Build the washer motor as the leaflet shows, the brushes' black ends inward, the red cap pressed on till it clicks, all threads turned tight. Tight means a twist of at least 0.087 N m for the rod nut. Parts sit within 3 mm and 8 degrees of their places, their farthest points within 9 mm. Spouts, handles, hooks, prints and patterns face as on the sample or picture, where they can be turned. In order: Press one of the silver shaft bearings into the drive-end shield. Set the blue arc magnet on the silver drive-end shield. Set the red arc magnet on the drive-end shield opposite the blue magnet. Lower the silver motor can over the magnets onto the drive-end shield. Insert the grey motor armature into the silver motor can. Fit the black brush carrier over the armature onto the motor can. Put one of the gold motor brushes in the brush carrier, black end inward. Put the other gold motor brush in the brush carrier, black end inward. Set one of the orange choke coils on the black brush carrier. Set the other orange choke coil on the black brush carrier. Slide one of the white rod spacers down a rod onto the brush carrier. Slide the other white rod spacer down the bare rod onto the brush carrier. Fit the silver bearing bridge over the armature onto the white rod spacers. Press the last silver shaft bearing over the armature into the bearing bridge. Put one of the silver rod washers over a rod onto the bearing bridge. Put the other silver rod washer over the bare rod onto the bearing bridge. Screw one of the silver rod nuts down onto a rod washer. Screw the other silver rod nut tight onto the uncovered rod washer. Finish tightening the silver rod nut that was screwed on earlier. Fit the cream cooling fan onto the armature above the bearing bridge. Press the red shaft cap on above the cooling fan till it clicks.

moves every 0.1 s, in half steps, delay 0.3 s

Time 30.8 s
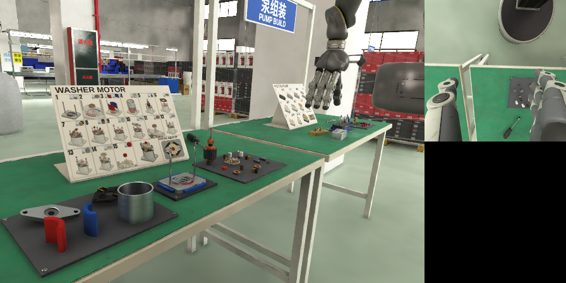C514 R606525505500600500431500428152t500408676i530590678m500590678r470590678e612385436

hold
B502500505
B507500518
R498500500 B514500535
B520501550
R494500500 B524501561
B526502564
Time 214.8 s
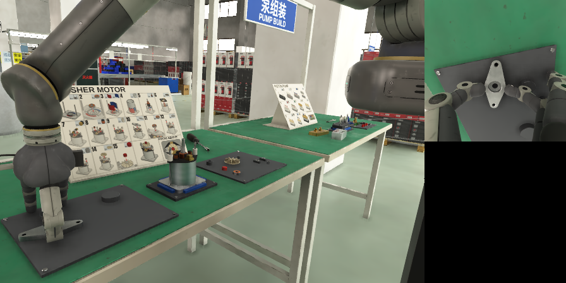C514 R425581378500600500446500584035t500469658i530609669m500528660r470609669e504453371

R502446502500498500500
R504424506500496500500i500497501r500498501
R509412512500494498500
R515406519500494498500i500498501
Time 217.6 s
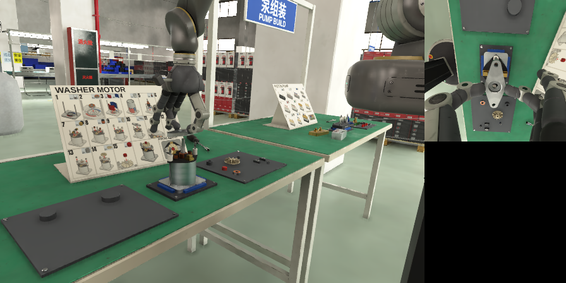C514 R483545445501600499426501568035t500469658i530595676m500528660r470599675e531398408

hold
hold
R500500500498500496500
R500502500496500494500
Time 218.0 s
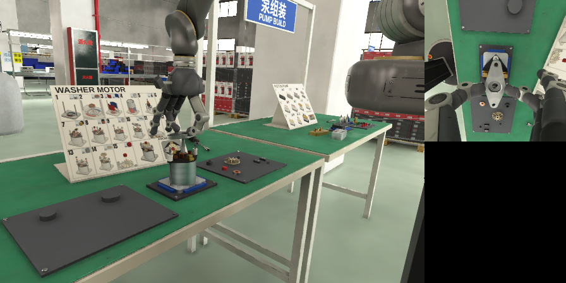C514 R483546445501600499426501568035t500469658i530595676m500528660r470599675e531399408

R500506500496500496500
R500510500
R500510500
R500510498
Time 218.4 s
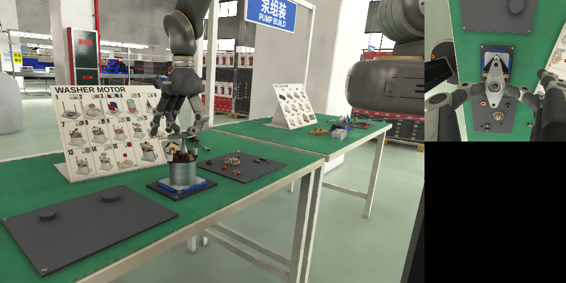C514 R483546445503600498426504568035t500469658i530595676m500528660r470599675e530400408

R500510498
R502510500
R502510500
R500510500
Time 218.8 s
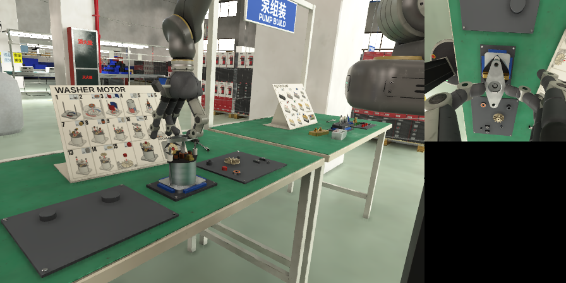C514 R483548445503600497426505567035t500469658i530595676m500528660r470599675e528401409

R500510500
R500510502
R500510502
R500510500
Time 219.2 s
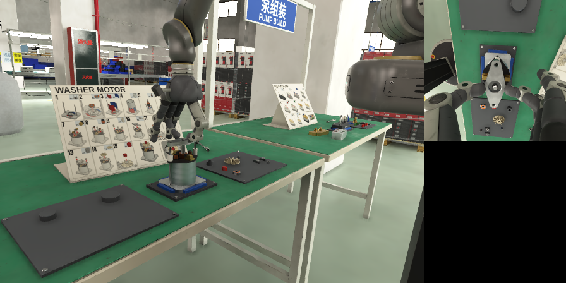C514 R483550445503600497426505568035t500469658i530595676m500528660r470599675e527403410

R500510500
R500510500
R500508500
R500508500
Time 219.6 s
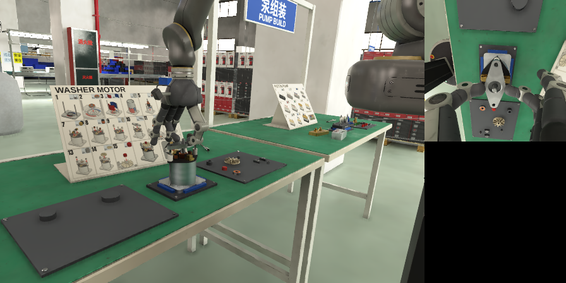C514 R483553445503600497426505568035t500469658i530595676m500528660r470599675e526404411

R500510500
R500510500
hold
hold
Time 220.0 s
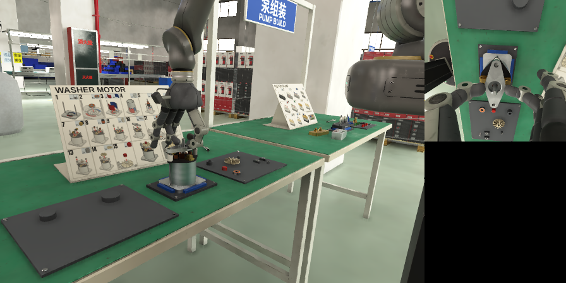C514 R483555445503600497426505568035t500469658i530595676m500528660r470599675e525405411

hold
hold
Rt500507497m500491497
Rt500502499m500497499
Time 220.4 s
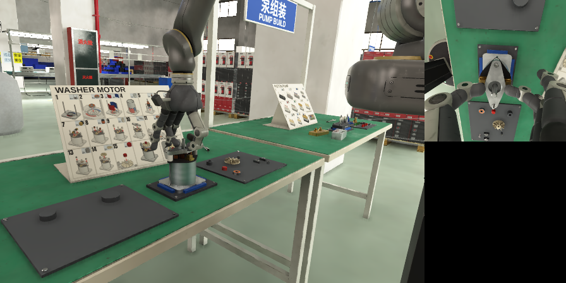C514 R483556445503600497426505568035t500469658i530595676m500528660r470599675e524406412

Rt500499500m500501500
Rt500497500m500502500
Rt500496500m500504500
Rt500495500m500504500
Ri500510495r500509495
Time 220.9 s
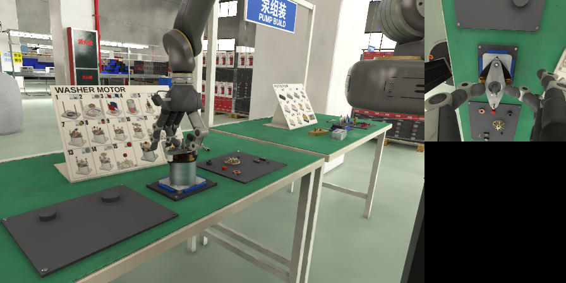C514 R483556445503600497426505568035t500469658i530595676m500528660r470599675e525406412

Rt500498500i500517491m500502500r500515491
Ri500517490r500520487
Ri500516489r500516488
R500498500i500514489
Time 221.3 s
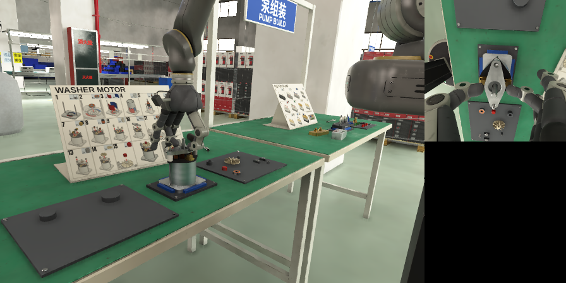C514 R483556445503600497426505568043t500465658i530596675m500532660r470600675e524406412

R500488500i500511492r500505495
R502476500t500501500i500507495
R504458500i500504497r500509492
R508446506500496500500t500503500m500496500r500507494e529468484
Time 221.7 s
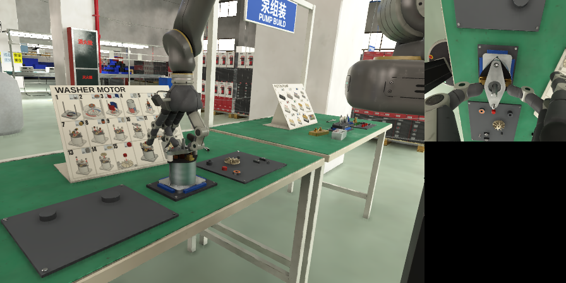C514 R483556445503600497426505568045t500464658i530617663m500533660r470618663e525406412

R535448524500490500500t500510500m500495500e540462498
R564458540500486500500t500507500
R583474551500484502500m500495500
R587488553500480502500t500503500m500495501
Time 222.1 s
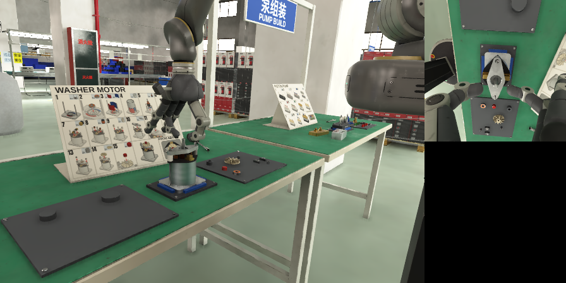C514 R484548445503600497426504567044t500465658i530625657m500532660r470621660e529401409

R585500553502480500500m500496500
R583510551502480500500t500499500m500499500
R579530550502478500500t500501499i500499501m500496499r500501499
R573548546502478500500t500501500i500500499m500499500
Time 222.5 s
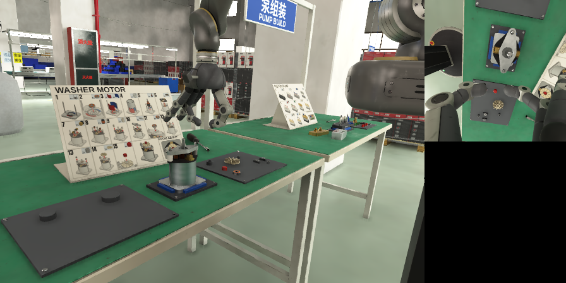C514 R500541455502600498418503557031t500472658i530625657m500526660r470623658e540393415

R558568537500480500500t500502499i500499501m500496499
R544582528500480502500t500502500i500501499m500501500r500502498
R529586518502482502500t500501500i500504497r500503497
R517580509502486502500i500503498
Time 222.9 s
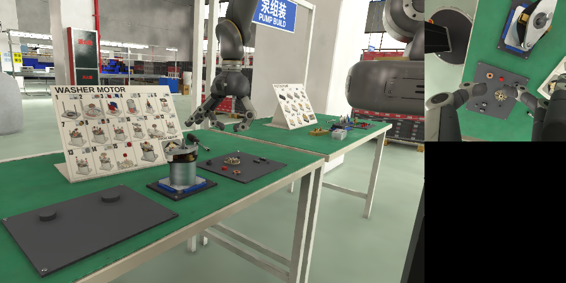C514 R518548466501600499409502542027t500473658i530624658m500523660r470623659e545393427

R508568504502488502500
R504552502500490502500
R502534502
R500520500502498500500
